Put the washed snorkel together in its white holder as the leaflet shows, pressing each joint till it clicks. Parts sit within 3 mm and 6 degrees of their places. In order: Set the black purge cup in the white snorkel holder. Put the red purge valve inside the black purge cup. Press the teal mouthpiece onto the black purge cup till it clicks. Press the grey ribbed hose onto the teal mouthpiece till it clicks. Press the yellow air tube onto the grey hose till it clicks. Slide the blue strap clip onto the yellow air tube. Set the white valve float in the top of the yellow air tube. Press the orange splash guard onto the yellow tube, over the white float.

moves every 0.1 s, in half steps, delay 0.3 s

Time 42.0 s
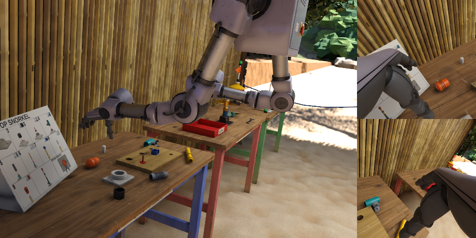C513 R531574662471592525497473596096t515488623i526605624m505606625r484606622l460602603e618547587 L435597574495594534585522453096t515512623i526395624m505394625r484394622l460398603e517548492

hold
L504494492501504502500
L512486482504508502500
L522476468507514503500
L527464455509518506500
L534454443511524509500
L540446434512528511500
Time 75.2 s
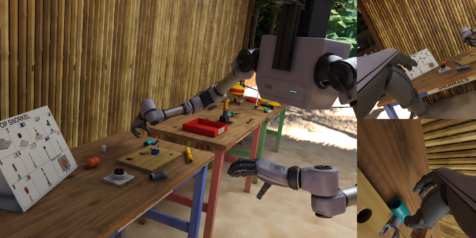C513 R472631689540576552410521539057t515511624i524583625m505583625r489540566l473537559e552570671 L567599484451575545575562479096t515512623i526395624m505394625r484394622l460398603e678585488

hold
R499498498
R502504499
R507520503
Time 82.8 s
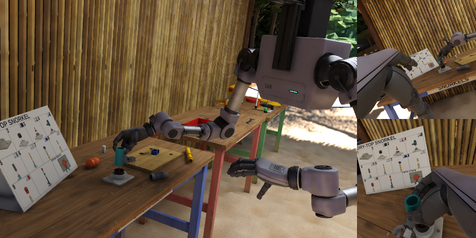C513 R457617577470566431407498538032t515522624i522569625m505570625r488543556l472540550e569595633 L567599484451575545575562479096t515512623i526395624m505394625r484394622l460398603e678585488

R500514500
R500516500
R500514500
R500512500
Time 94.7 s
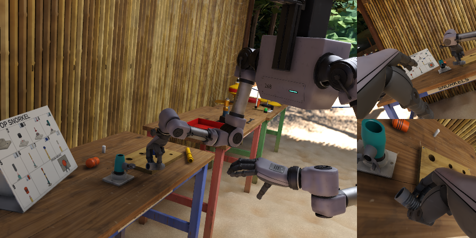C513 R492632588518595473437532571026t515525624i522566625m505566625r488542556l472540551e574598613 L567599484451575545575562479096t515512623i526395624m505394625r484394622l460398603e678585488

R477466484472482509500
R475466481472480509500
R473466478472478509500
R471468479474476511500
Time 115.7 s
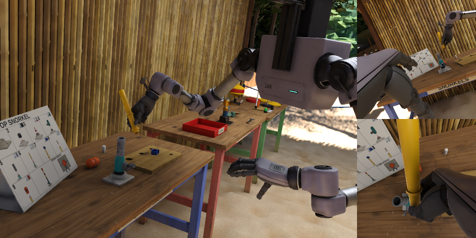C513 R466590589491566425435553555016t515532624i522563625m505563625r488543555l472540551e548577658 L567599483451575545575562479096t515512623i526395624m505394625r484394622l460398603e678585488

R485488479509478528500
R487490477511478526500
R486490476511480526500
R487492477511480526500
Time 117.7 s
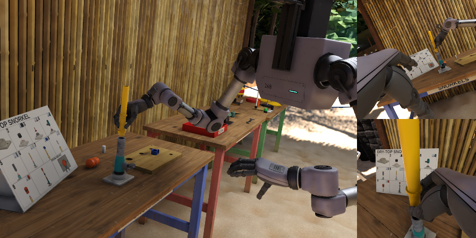C513 R457591576482578440402494521016t515532624i522563625m505563625r488543555l472540551e555590637 L567599484451575545575562479096t515512623i526395624m505394625r484394622l460398603e678585488

R498514501
R500512500
R500510500
hold
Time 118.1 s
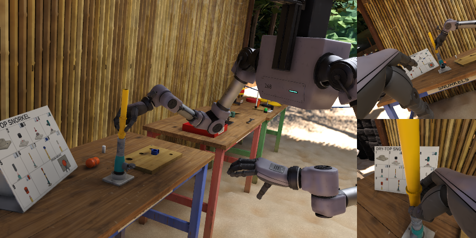C513 R457594575482578440402494521016t515532624i522563625m505563625r488543555l472540551e556591636 L567599484451575545575562479096t515512623i526395624m505394625r484394622l460398603e678585488

R500502500
hold
hold
R500500500t505534484i499483494m500482491r500500501
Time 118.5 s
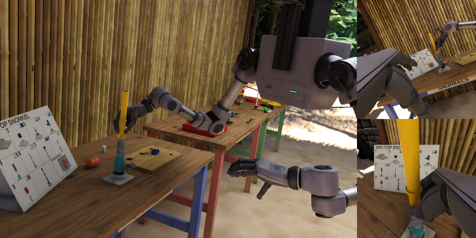C513 R457595575482578440402494521016t515532624i522563625m505563625r488543555l472540551e557591636 L567599484451575545575562479096t515512623i526395624m505394625r484394622l460398603e678585488

R500502500t508549468i498473488m500474485l500500501
R500508500502500499500t509552464i498471486m500472483
R503512501m500471483l500500499
R504516499501500497500l500500499
R506522501499500496500i498471486m500470482r500500499
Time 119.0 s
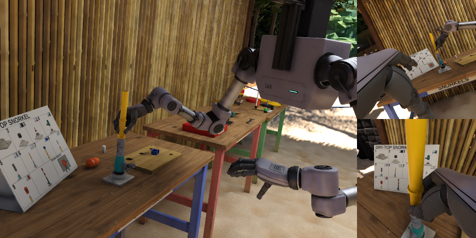C513 R457596576483579441402494521014t515534623i522562625m505563625r488543556l472540552e557591636 L567599484451575545575562479096t515512623i526395624m505394625r484394622l460398603e678585488

R508528502501500494500
R511534502
R510534500501502494500m500471484
hold
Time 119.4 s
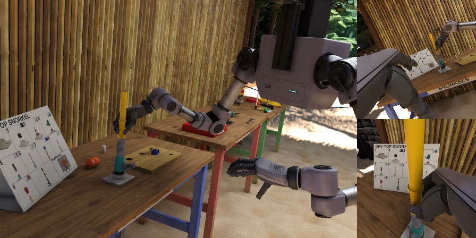C513 R457596576483579441402494521013t517535623i522562625m505564624r488543556l472540551e558591636 L566599484451575545575563479096t515512623i526395624m505394625r484394622l460398603e678585488

R510530500
hold
R510528500t507548467i498473487m500472486
R507520500501500494500t505542474i498476489m500476488
R504512499499500496500t504536480i498480492m500479491
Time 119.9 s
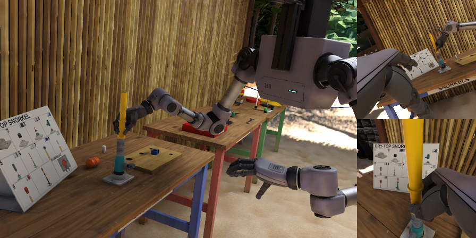C513 R457597576482579441402494521013t517535623i522562625m505564624r488543555l472540551e558591636 L566599484451574545575563479096t515512623i526395624m505394625r484394622l460398603e678585488

R502504499499500498500t502530486i499484494m500482493
R499496498t502527488i499486495m500484494
R499492498t502525490i499487496m500486495
R499490498t502524490i499488496
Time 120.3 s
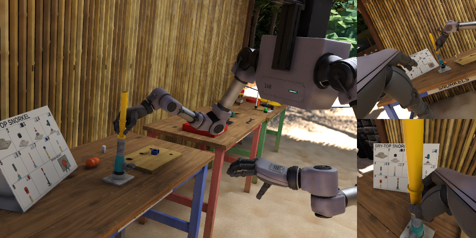C513 R457596576482579441402494521014t516534623i522562625m505564624r488543555l472540551e557591636 L567599484451575545575562479096t515512623i526395624m505394625r484394622l460398603e678585488

R499492498498500501500t502523491i499489496m500487496
Rt502522491m500488496
Rt502522492
Rt502521492i499490497
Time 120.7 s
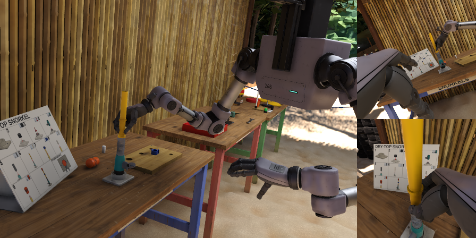C513 R457595576483579441402494521015t516533624i522562625m505564625r488543555l472540551e556591635 L567599484451575545575562479096t515512623i526395624m505394625r484394622l460398603e678585488

R500500500m500489496
R500506500
R500510500t503521493
hold
R500502500
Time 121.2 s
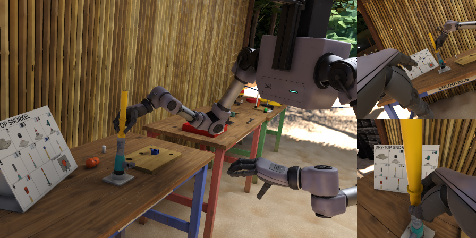C513 R457595576483579441402494521015t516533624i522562625m505564625r488543555l472540551e557591635 L567599484451575545575562479096t515512623i526395624m505394625r484394622l460398603e678585488

hold
hold
hold
Rt501516495i499493498m500492498
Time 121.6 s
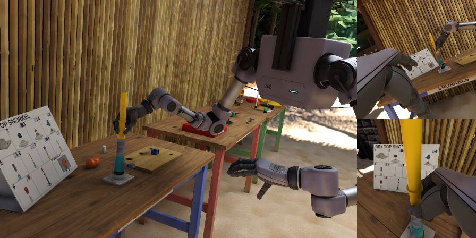C513 R457596576483579441402494521015t516533624i522562625m505564625r488543555l472540551e557591635 L567599484451575545575562479096t515512623i526395624m505394625r484394622l460398603e678585488

R502500499t500506498i500498499m500497499
Rt500499500i500501500m500501500
R500500500
Rm500501500
Rt500500499i500501500m500501500
R501500504t500498500i500503500m500503500
R503498512t500492500i501507500m500507500r500499503l500499502
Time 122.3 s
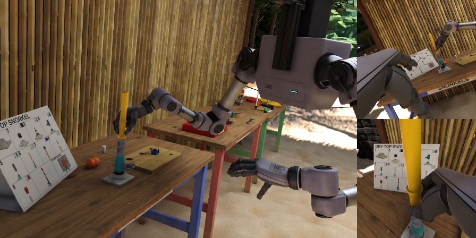C513 R457596576483579441402494521019t516531624i522564626m505565625r488543555l472540551e557591636 L567599484451575545575562479096t515512623i526395624m505394625r484394622l460398603e678585488

R505496521t499489500i501509500m500509500r500499505l501498505
R506498527t499492500i501506500m500506500r500499505l501498506
R506498527t499497500m500501500r500499506l500499505
R504498524r500499505l500500504
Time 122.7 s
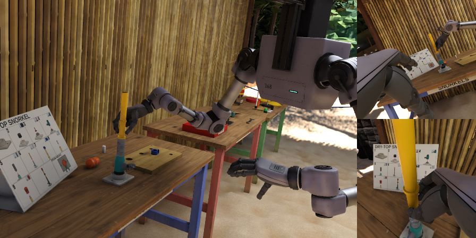C513 R458596579482579441402494521036t516522624i523572626m505574625r488542559l473538554e557590640 L567599484451575545575562479096t515512623i526395624m505394625r484394622l460398603e678585488

R502498513r500499504
hold
hold
R507506510500506500500t500498500i500502500m500502500
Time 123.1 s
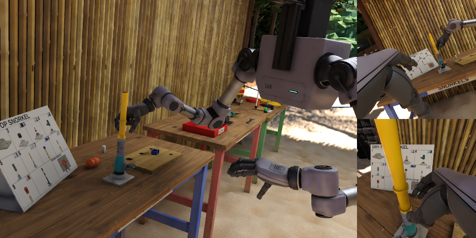C513 R459595583483579441402494521038t515520624i523573626m505574625r489541565l473538559e557587648 L567599484451575545575563479096t515512623i526395624m505394625r484394622l460398603e678585488

R517514525500514500500t500495500i501505500m500505500
R527524540500520500500t500494500i501505500m500506500
R534530550500526500500
R542532558500530500500
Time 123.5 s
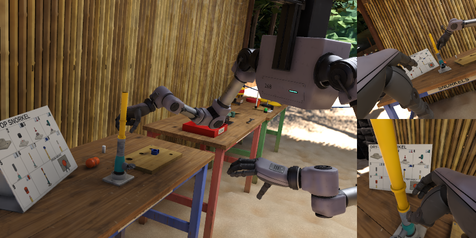C513 R460597585480579442404494526042t515518624i523576626m505576625r489540566l473538559e560587650 L567599484451575545575563479096t515512623i526395624m505394625r484394622l460398603e678585488

R551536567500534500500i500501500
R552536573500536500500
R554536575499536498500
R553536578499536498500
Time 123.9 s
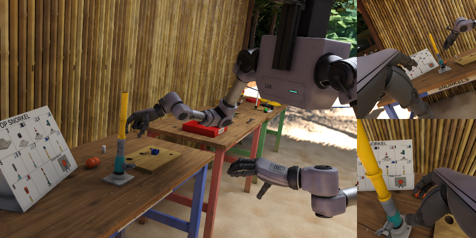C513 R470604600465579449413494550050t515514624i523579626m505580625r489540566l473538559e573586659 L567599484451575545575562479096t515512623i526395624m505394625r484394622l460398603e678585488

R553536578500536500500
R553536578500536500500
R551536579499536498500
R549536578499536498500
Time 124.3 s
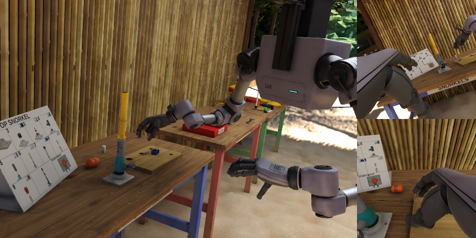C513 R480611616454579458428495569050t515514624i523579626m505580625r489540566l473538559e585580669 L567599484451575545575562479096t515512623i526395624m505394625r484394622l460398603e678585488

R547536579497536499500
R549538578498536501500
R548538577498536501500
R545538573497536502500
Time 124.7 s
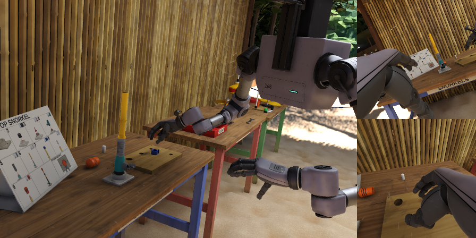C513 R492620636444578473452496588050t515514624i523579626m505580625r489540566l473538559e594573676 L567599484451575545575562479096t515512623i526395624m505394625r484394622l460398603e678585488

R542538573498534501500
R528534558498528501500
R512530543498522501500
R494524519
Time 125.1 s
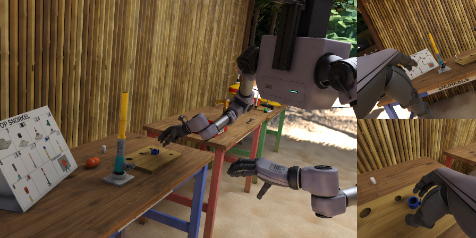C513 R501627651438577485473497596050t515514624i523579626m505580625r489540566l473538559e600569679 L567599484451575545575562479096t515512623i526395624m505394625r484394622l460398603e678585488

R483518504
R486510497
hold
R500500500
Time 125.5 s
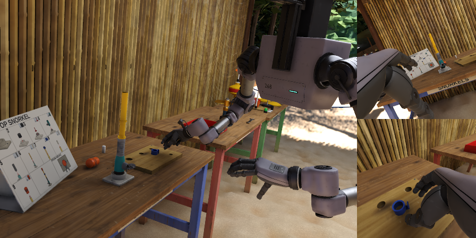C513 R501633657436576491483498598050t515514624i523579626m505580625r489540566l473538559e599571678 L567599484451575545575562479096t515512623i526395624m505394625r484394622l460398603e678585488

hold
R497502499
R485510496503502501500
R472520495
R467524494
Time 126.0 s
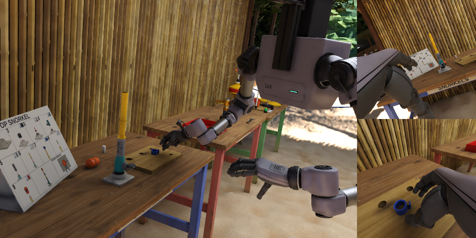C513 R500633656436577491483497598050t515514624i523579626m505580625r489540566l473538559e599572677 L567599484451575545575562479096t515512623i526395624m505394625r484394622l460398603e678585488

R468522495
R473518496
R481514496
R486508497
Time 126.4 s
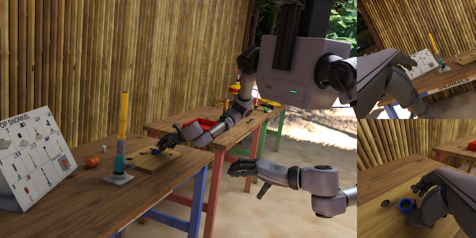C513 R493638655436576492484496599050t515514624i523579626m505580625r489540566l473538559e595578671 L567599484451575545575562479096t515512623i526395624m505394625r484394622l460398603e678585488

R493504500
R497502499
hold
hold
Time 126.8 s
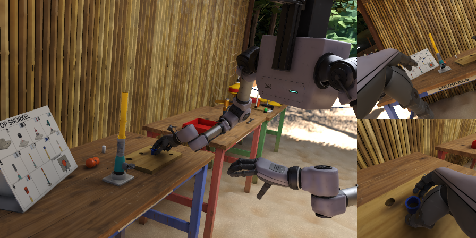C513 R490640655436577492484496599050t515514624i523579626m505580625r489540566l473538559e593580669 L567599484451575545575562479096t515512623i526395624m505394625r484394622l460398603e678585488

Rt500504500i500496500m500497500
Rt500505500i500495500m500495500
Rt500505500i500495500
Rt500504500i499494500m500495500
Rt500504500i499494500m500495500
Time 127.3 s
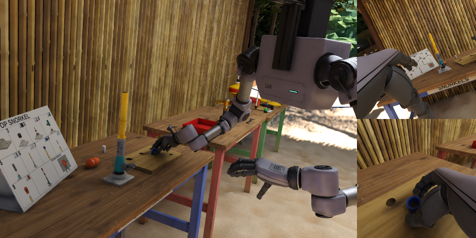C513 R490640655436577492484496599043t515518624i523575626m505577625r489540566l473538559e593580668 L567599484451575545575562479096t515512623i526395624m505394625r484394622l460398603e678585488

Rt500504500i499494500
Rt500504500i499494500m500495500
Rt500504500i499494500
Rt500499500i500499499m500495500
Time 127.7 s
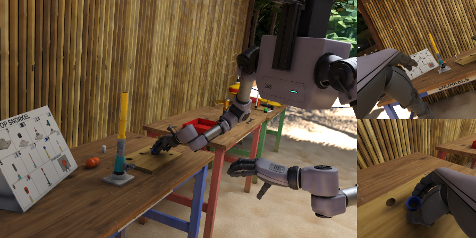C513 R490640655436577492484496599034t515522624i522569626m505573625r489540566l473538559e593580668 L567599484451575545575562479096t515512623i526395624m505394625r484394622l460398603e678585488

Ri500500499m500495500
Rm500495500
Rm500495500
Rt500503500m500499500
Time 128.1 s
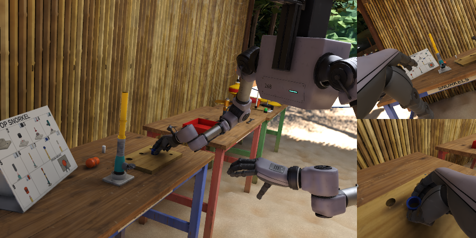C513 R490640655436577492484496599031t515521625i522567625m505568625r489540566l473538559e593580668 L567599484451575545575563479096t515512623i526395624m505394625r484394622l460398603e678585488

Rt501514497i500495499m500496498r500500499l500500499
Rt502524494i499490497m500491496r500500497l500500497
Rt502529491i499486496m500486494
Rt502526491r500500497l500500498
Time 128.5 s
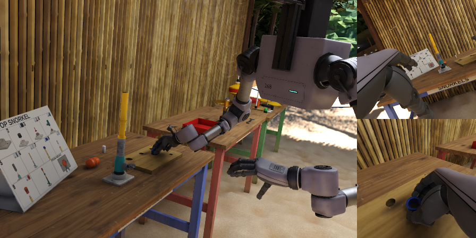C513 R490640655436577492484496599029t515523624i522567625m505566625r489540565l473538559e593580669 L567599484451575545575562479096t515512623i526395624m505394625r484394622l460398603e678585488

Rt502523493i499487497m500487495r500500497l500500498
Rt502520495i499489497m500488496l500500498
Rt503523493i499488496m500487495r500500497l500500498
Rt503526492i499487496m500486495l500501498
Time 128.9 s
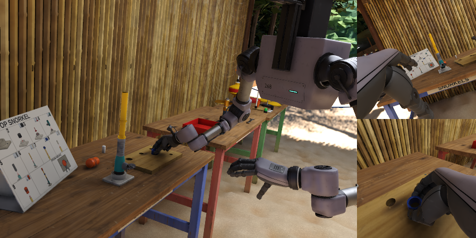C513 R490640655436577492484496599026t514525624i522566625m505566625r489540561l473538556e593580668 L567599484451575545575563479096t515512623i526395624m505394625r484394622l460398603e678585488

R500494500t503524492i499488496m500487495r500501497l500501498
R500480500t503520494i499490497m500489496l500501498
R495464493t503519495r500501498l500501498
R488450482504500502500r500501499
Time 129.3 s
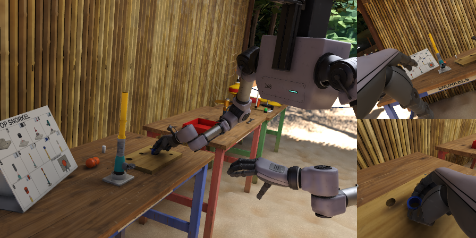C513 R490639655436577492484496599026t514524624i522566625m505566625r488541558l473539553e593580669 L567599483451575545575562479096t515512623i526395624m505394625r484394622l460398603e678585488

R479438466508498502500i499491497m500490496r500501499l500501499
R471428450511498502500
R468422442511500502500
R471418440511500502500t502523494i499489497m500489496r500501500
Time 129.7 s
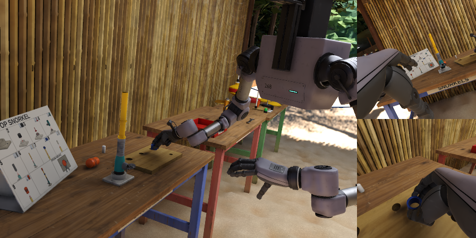C513 R488629651436576494483493598027t515524624i522566625m505566625r488542556l472540551e591579670 L567599484451575545575562479096t515512623i526395624m505394625r484394622l460398603e678585488

R473416439509500503500t502525492i499488496m500488495
R474416440507500503500t502522494i499489497m500489496
R477418441503498501500t502525492i499488496m500487495
R477416441500496500500t502523493i499489497m500488495
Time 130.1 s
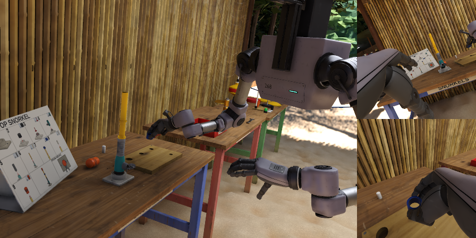C513 R480609637434576500483485597027t515524624i522566625m505566625r488543556l472540551e585588657 L567599484451575545575562479096t515512623i526395624m505394625r484394622l460398603e678585488

R477414441498496501500t502520495i499490498m500490496
R479416441497494502500t502519495i499491498
R478416440495490503500
R478418443494488502500
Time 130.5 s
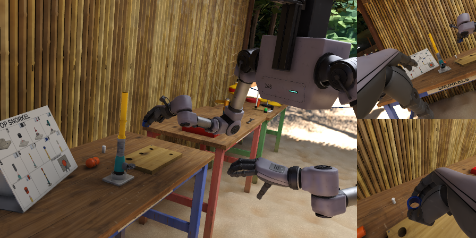C513 R476593625434575499481484597027t515524624i522566625m505566625r488543556l472540551e575594641 L567599484451575545575562479096t515512623i526395624m505394625r484394622l460398603e678585488

R478416443494488502500
R479414441493488505500
R478416440493486505500
R477420438493484505500
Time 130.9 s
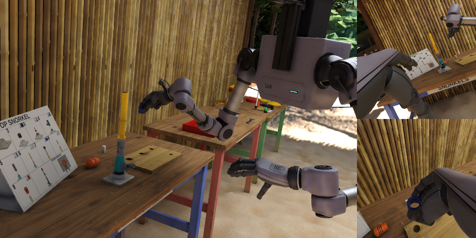C513 R471571610434574489472489595027t515524624i522566625m505566625r488543556l472540551e563595622 L567599484451575545575563479096t515512623i526395624m505394625r484394622l460398603e678585488

R473424436494484502500
R470430431496482498500
R466438426498482497500
R466448422498484494500t503522494i499489497m500489496
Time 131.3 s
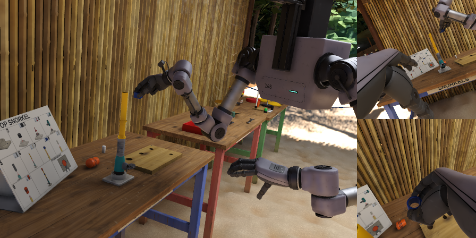C513 R465554596435572478461492592027t515524624i522566625m505566625r488543556l472540551e551590602 L567599484451575545575562479096t515512623i526395624m505394625r484394622l460398603e678585488

R469466427499486491500t503525492i499488496m500487495
R473486439500488493500t503528491i499486495m500486494
R483506461499492496500
R494520485t503524493i499488497m500488496
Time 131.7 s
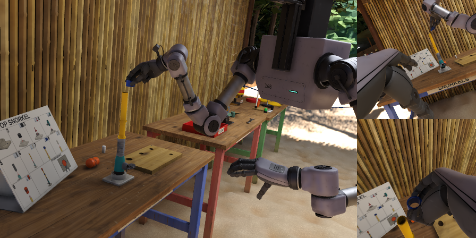C513 R459545581441575471451495587027t515524624i522566625m505566625r488543556l472540551e542579584 L567599483451575545575563479096t515512623i526395624m505394625r484394622l460398603e678585488

R501522497500498500500t503522494i499490497m500489496
R501512502t502520495i499491498m500490497
Ri499491497m500490496
hold
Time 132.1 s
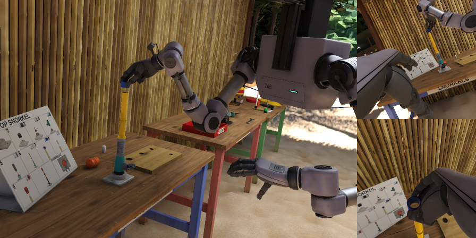C513 R457548576444576469448496585027t515524624i522566625m505566625r488543556l472540551e543578581 L567599484451575545575562479096t515512623i526395624m505394625r484394622l460398603e678585488

hold
R500508500501500497500
R501514502501500494500
R501514502502500496500
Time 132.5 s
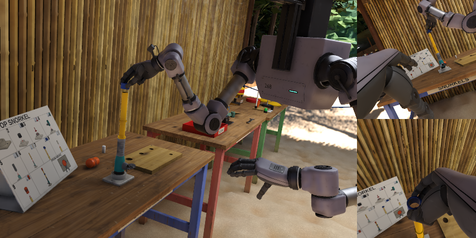C513 R457548576443576469448496585027t515524624i522566625m505566625r488543556l472540551e543579582 L567599484451575545575562479096t515512623i526395624m505394625r484394622l460398603e678585488

R500512500
R499514498
R500514500
R500514500
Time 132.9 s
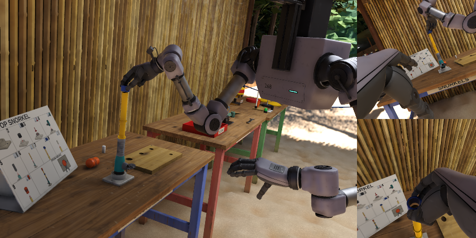C513 R457551576445578470448497585027t515524624i522565625m505566625r488543556l472540551e543580582 L567599484451575545575562479096t515512623i526395624m505394625r484394622l460398603e678585488

R502516499t502521494i499490497
Rt502524493i499489497m500489496
Rt502527491i499487496m500488495
Rt501528491m500487495
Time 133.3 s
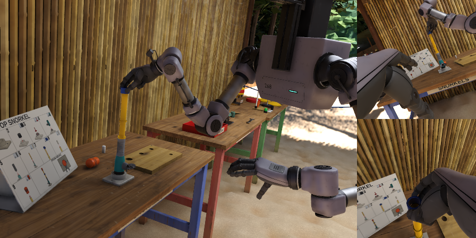C513 R457553576445578470448496585027t516524624i522566625m505565625r488543556l472540551e545581583 L567599484451575545575563479096t515512623i526395624m505394625r484394622l460398603e678585488

hold
Rt502533487i499483494m500484493
R502512499501500497500t505549474i498474489m500476487
R503518498t506554468i498471487m500473485
R502528496m500472485
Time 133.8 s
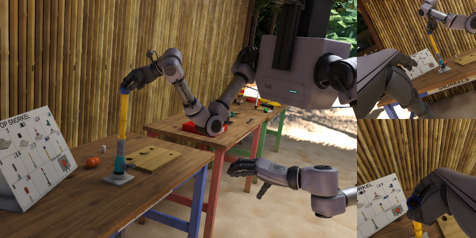C513 R457553576445578470448496585026t516525624i522566625m505565625r488543556l472540551e545581583 L567599484451575545575563479096t515512623i526395624m505394625r484394622l460398603e678585488

R502538496
R503552498499500496500t507553467m500472485
R503562498
R503566498
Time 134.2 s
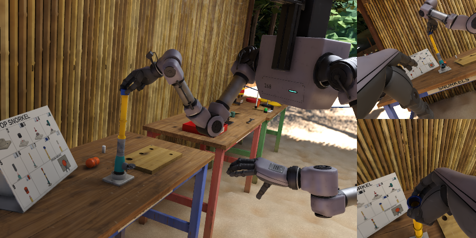C513 R457556576445578470448496585025t516526624i522566625m505566624r488543556l472540551e547582584 L567599484451575545575563479096t515512623i526395624m505394625r484394622l460398603e678585488

R503566498
R503568498
R503566498
R505566497
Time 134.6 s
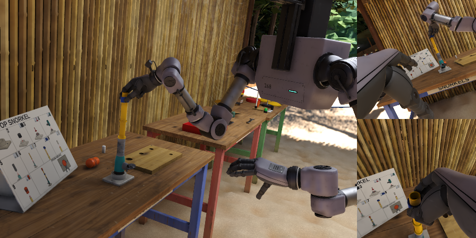C513 R457565576445578470448497585024t517527624i522565625m505566624r488543556l472540551e552586587 L567599484451575545575563479096t515512623i526395624m505394625r484394622l460398603e678585488

R506564498
R504548499
R503530498
hold
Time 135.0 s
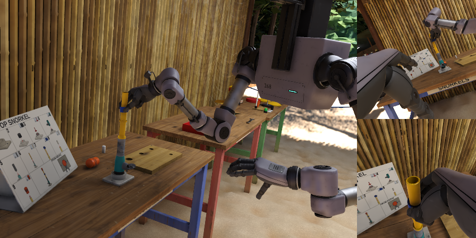C513 R457576576445578470448497585024t517527624i522565625m505566624r488543556l472540551e557589591 L567599484451575545575563479096t515512623i526395624m505394625r484394622l460398603e678585488

R503520498
hold
R504524499501496497500
R503532498501494494500
R506538498501494494500
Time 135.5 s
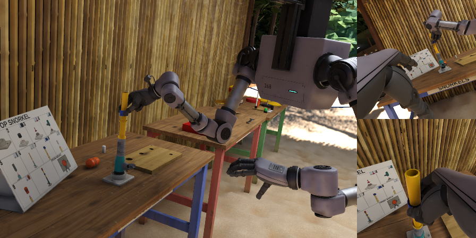C513 R457576576445578469448497585024t517527624i522565625m505566624r488543556l472540551e558590591 L567599484451575545575563479096t515512623i526395624m505394625r484394622l460398603e678585488

R506540498
R506540498
R505540497
R506534498501498494500
